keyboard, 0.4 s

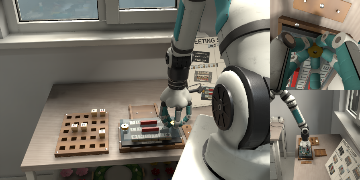R 137 556 766, 0 100 0, -54 0 -84, 21, tips 0 -19 146, 17 -9 147, 11 14 146, -10 15 146, -16 -5 145. Base. Camera 1350, 0 48 88, 100 1 0

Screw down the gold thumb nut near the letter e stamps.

> e46 x15 thumb 0 5 -3 index -6 8 -5 middle -5 -6 -5 ring 4 -6 -4 little 7 1 -4
